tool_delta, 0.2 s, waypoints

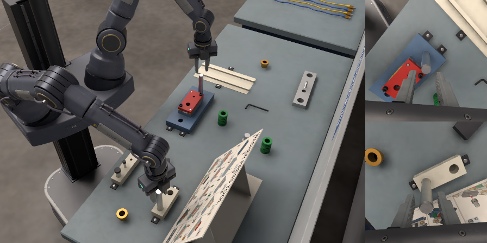R -80 1047 645, 0 100 0, 77 0 64, 35. L 75 993 1209, 0 100 0, 98 0 17, 30. Base. Camera 1165, 0 74 68, 100 0 0

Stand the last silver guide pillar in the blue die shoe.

R500500501500500500465 L500500500500500500500 B500500500
